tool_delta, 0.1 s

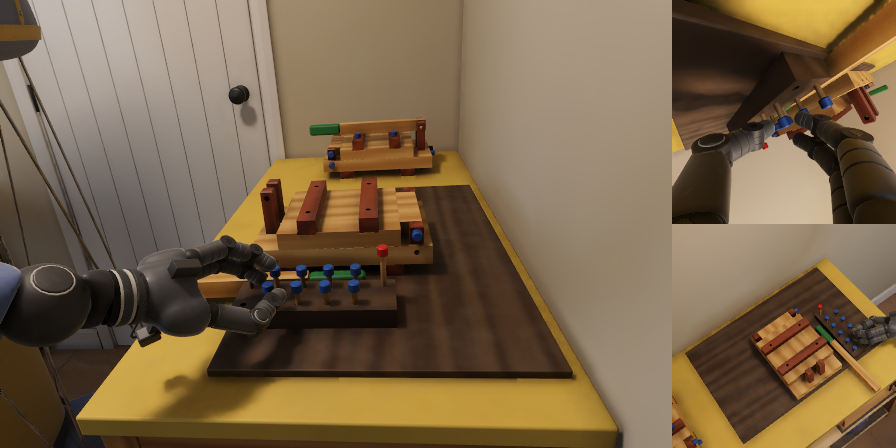R -120 314 530, 65 37 67, -49 -47 73, 24, tips 0 -24 177, 15 23 178, -15 23 178. Base. Camera 394, -3 40 92, 100 8 0

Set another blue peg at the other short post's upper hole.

R501500501500500500490t500505500i500495500m500494500 B500500500
